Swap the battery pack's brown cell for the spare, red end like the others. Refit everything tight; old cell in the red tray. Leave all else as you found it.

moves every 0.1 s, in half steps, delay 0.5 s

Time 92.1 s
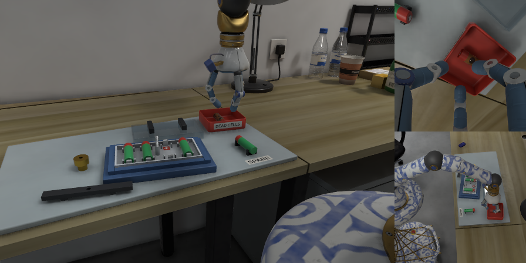C525 R521563427500600500480500598037t500474646i523513646m477513646e541461357

R509502459500598502500
R509500459500600500500
R509500461500600500500
R509500459500600500500
R509502459498598502500
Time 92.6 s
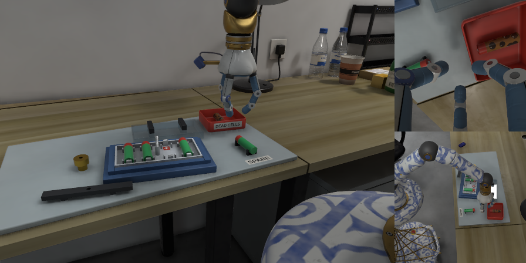C525 R524563417500600500566500575037t500474646i523513646m477513646e536454349

R509502461500596502500e485486474
R508502463500582500500
R508500463498560500500
R505500472498534500500
hold
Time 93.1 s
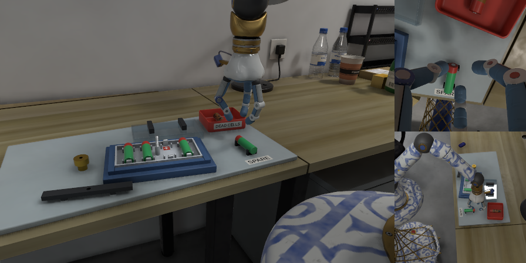C525 R526563406500600500600500493037t500474646i523513646m477513646e530450341

R500500498500502500500
hold
hold
Rt500507502i502501500m506497501
hold
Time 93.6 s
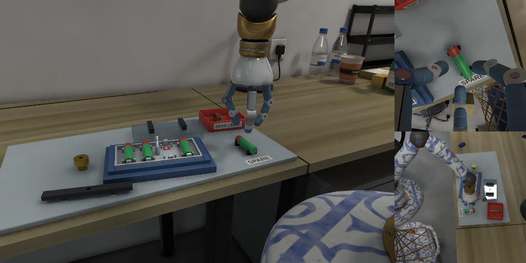C525 R528564397500600500581500441037t500474646i523513646m477513646e528447336

Rt500508501m506497501
Rt500510499m506496501
Rm507496499
Rm507496499
hold
hold
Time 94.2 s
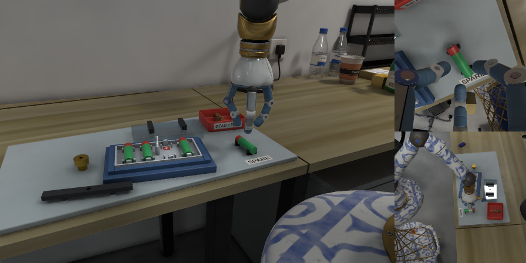C525 R528564397500600500581500441031t500479648i524514646m481511647e528447336

hold
R493518495
R487536490
R487544492
R493540495
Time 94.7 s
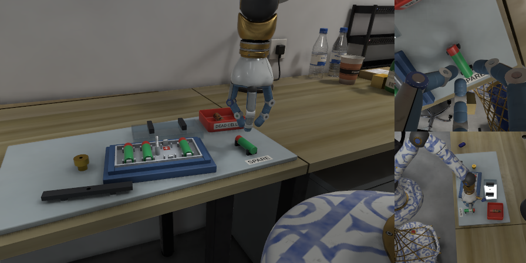C525 R528564397500600500581500441020t500488647i525514646m489507647e528447336

R498534500
R500526500
R500514500
hold
hold
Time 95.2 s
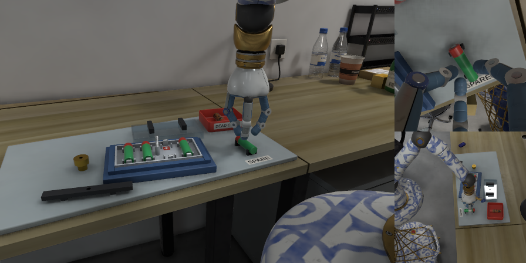C525 R526571396500600500581500441019t500488647i525514646m490506647e525450339

hold
Ri496497500
Ri491495500
Ri490494500
Rt500504498i497498498m505497497
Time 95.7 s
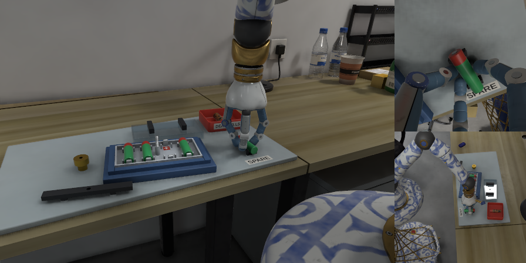C525 R526575395500600500581500441019t500488647i525514646m490506647e525452341

R500500500t500510495i491495494m512493493
Rt500515492i484491490m518490488
Rt500514492i481489490m517491489
R502500500
Rm515494491
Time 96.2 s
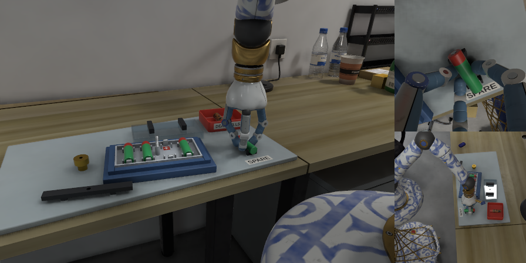C525 R526575395500600500581500441017t500488647i522512648m489506647e525452341

hold
Rt500512493i482490491m515492490
hold
hold
R500486500
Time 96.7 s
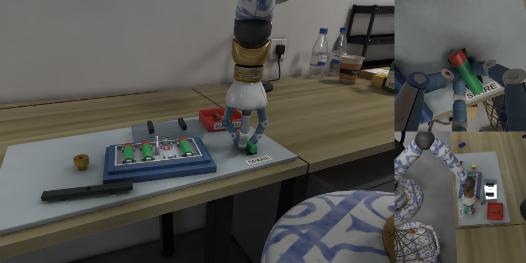C525 R526576395500600500581500441011t500492645i522512646m493503644e525452341

R496472500
R477458493500502500500
R452452484500506500500
R420458474500508500500
R397468470500510500500
R385478466498512500500
R383480464498512500500
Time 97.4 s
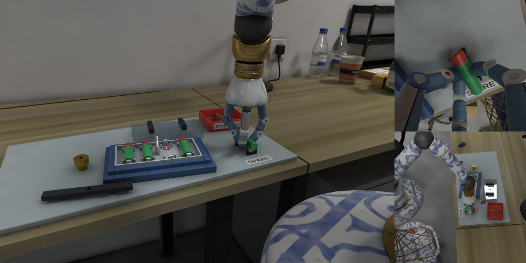C525 R526572395500600500581500441011t500492645i521513646m493502644e525450337

R391482465500512500500
R403484468500510500500
R426488477500508502500
R449492486500506502500i483489491m516493490
R477496493
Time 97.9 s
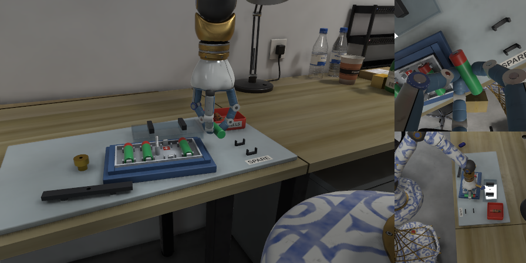C525 R502563388500600500575500434011t500492645i521513646m493502644e515449325

R492498497
hold
hold
R508508499508498503500
R512518499514496504500
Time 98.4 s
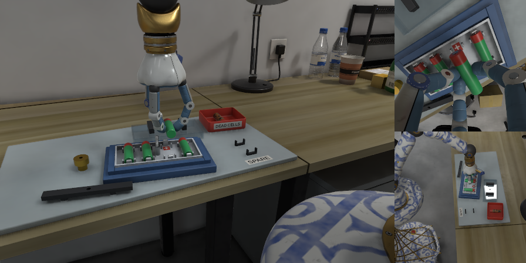C525 R482560382500600500570500429011t500492645i521513646m493502644e508451319

R510530499518496504500
R502538500518498504500
R500532500512500501500
R500520500
R502512498
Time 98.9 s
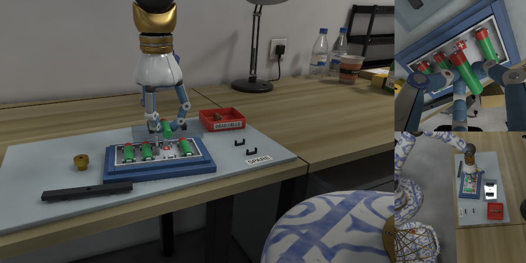C525 R482561382499600504571503429011t500492645i521513646m494502644e509450318

R503508494
R503506494496500500500
R500504498492500499500
R500506500488500499500
R500506500488500497500
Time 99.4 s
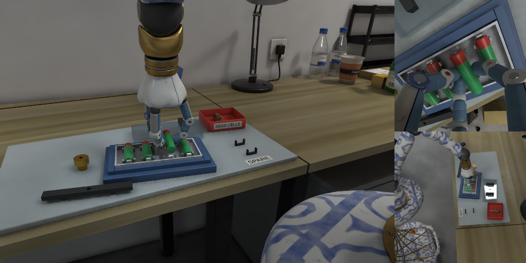C525 R483568382497599513571511431011t500492645i522513646m494502644e507451317

R500508502486500496500
R500510504486500496500
hold
hold
hold
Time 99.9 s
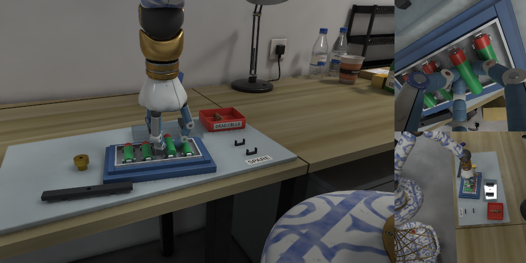C525 R483570381498600507571507430011t500492645i522512646m494502644e507453320

Rt500506497i491495496m508497495
R498502500t500501500i499500500m501500500
R498500502t500499500i501500500m499500500
R500494502t500498500i501500500m499501500
R506478501t500497500i501500500m498501500
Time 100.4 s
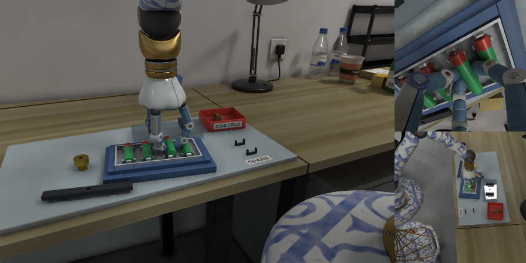C525 R483570382500600500571500430012t500491645i523513646m494503644e506455323

R510462501t500497500i502501500m497501500
R508468501t500488501i506504500m488507501
Ri504503500m488507501
Rt500490501m490507502
Ri499499500
Rt500509501i492495501m509496501
Rt500513501i492495502m509496501
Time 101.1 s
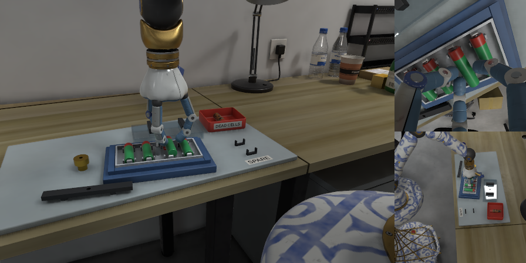C525 R484565382500600501571501430020t500486645i526514646m490505645e508452322

Rt500514500i492495502m508495501
Ri492495501m507496499
Ri490495500m505497499
Ri489494499
Ri490495498
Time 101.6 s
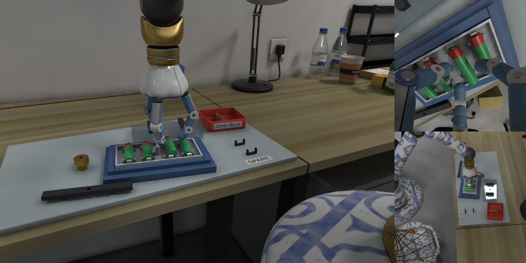C525 R484565382500600500571500430024t500484647i523513647m486508647e508452322

hold
hold
hold
R508502503t500504500i496497500m504497500
R514506504t500508496i490494494m510494494
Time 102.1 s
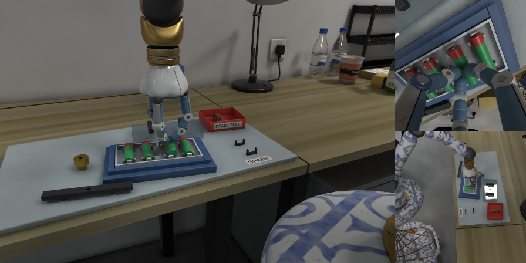C525 R484565382500600500571500430004t500492647i511506648m492505647e508452322

R510508503t500519489i477487483m522487483
R502510500t500515492i482490488m518490488
R498514500t500515492i483490488
R496518498t500524483i471483474m529483475
R496522500t500530477i465479464m535480465
R498522500
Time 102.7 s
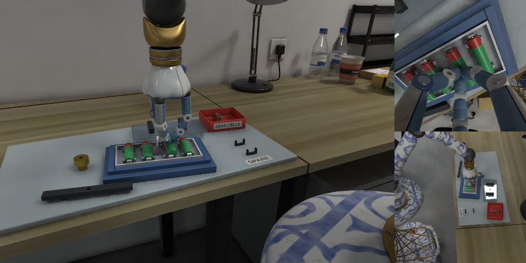C525 R486566382500600500571500430000t500493647i506504647m493503647e508452322

R500520498
Rt500528479m534480466
hold
hold
R500500498t500524482i469481470m530482471
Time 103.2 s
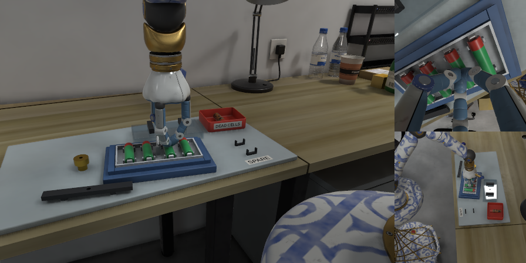C525 R485568382500600501571501430000t500495646i505504646m495504645e507454323

R500480498t500508493i486491487m514491488
R500458498498496500500t500488500i508503498m492504499
R497448496498488500500t500481501i516509501m484509501
R489460491500466500500
R480474483500442498500
R475488477500420498500
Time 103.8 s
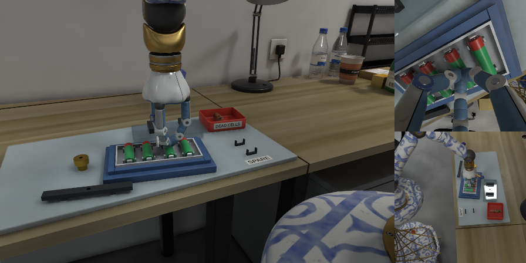C525 R485567382500600500571500430000t500494646i505503646m495503645e508453322

R473496475500408500500
R473500475500404500500
R471502474500402500500
R471506474500402500500
R473506475500404500500
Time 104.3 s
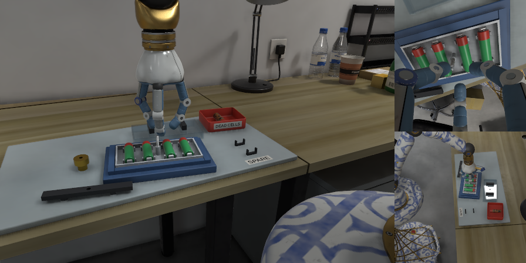C525 R481558379500600500593500463032t500476647i520512647m479512646e512448319

R473506475500404500500
R471508474500402498500
R471508474500402498500e508504517
R471508474500402500500e508504517
R473506477498404500500
